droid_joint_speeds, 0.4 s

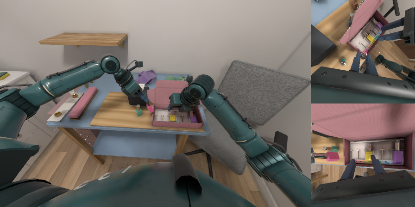R joints 47 14 -48 107 41 -98 43, 477 -3 128, 35 30 -89, 35 -92 -18, 46. L joints 68 53 -64 108 93 -71 -2, 473 141 169, 15 -53 -84, -81 -56 20, 17. Torso joints 380. Base. Camera 109 16 511, 70 15 -70, 20 -98 0

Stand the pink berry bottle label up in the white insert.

[-0.18, 0.26, 0.37, 0.52, 0.53, 0.21, -0.35, 0.58, -0.20, 0.18, 0.29, 0.16, 0.74, 0.02, -0.53, 0.91, 0.000, 0.000, 0.000, 0.000]
